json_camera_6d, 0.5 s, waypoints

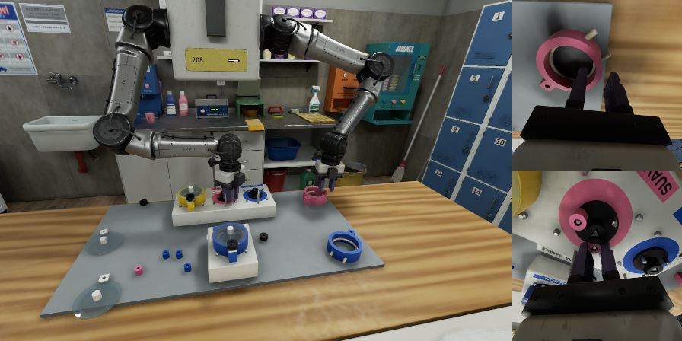R -84 86 806, -2 91 42, 56 -33 76, 15. L 273 63 918, -2 91 42, 100 1 3, 29. Base. Camera 504, 2 -91 -42
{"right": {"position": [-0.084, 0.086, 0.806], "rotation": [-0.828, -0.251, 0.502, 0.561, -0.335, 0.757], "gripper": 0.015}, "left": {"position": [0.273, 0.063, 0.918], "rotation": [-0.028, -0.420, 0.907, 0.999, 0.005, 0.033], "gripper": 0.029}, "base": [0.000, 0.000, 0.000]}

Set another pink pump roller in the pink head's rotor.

{"right": {"position": [-0.084, 0.086, 0.806], "rotation": [-0.827, -0.251, 0.503, 0.561, -0.335, 0.757], "gripper": 0.025}, "left": {"position": [0.273, 0.063, 0.918], "rotation": [-0.028, -0.420, 0.907, 0.999, 0.005, 0.033], "gripper": 0.029}, "base": [0.000, 0.000, 0.000]}
